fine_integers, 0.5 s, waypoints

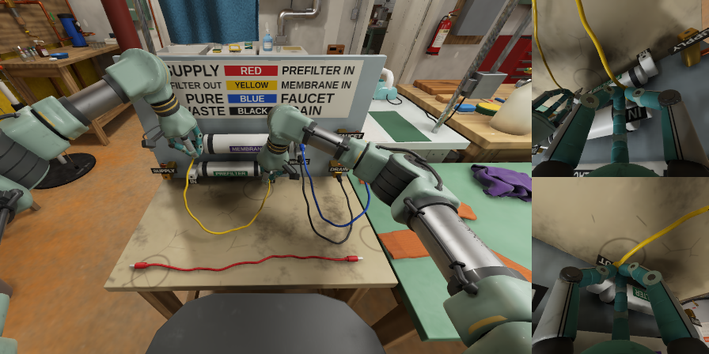R 606 -3 83, 23 18 -96, -19 97 13, 1, tips 0 -15 141, 7 1 147, -2 3 146. L 603 210 188, 20 -16 -97, 7 99 -15, 1, tips 0 16 142, 7 0 147, -2 -3 146. Base. Head 0 41. Camera 99 1 528, 75 0 -66, 0 -100 0
60649,-308,8323,-2498,28765,2296,65,0,-1457,14139,697,136,14671,-191,268,14608,60304,20983,18754,858,29221,-2299,99,0,1554,14215,693,35,14664,-154,-258,14619,0,0,0,-13,7197

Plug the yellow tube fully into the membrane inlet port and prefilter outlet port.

61634,-406,7910,-2556,28680,2271,5660,0,1753,11754,-3909,-2269,8417,4001,-2309,8418,61150,20879,18397,969,29161,-2316,5874,0,-1877,11658,-4008,2333,8364,4018,2320,8396,6,1,-1,-2,7197
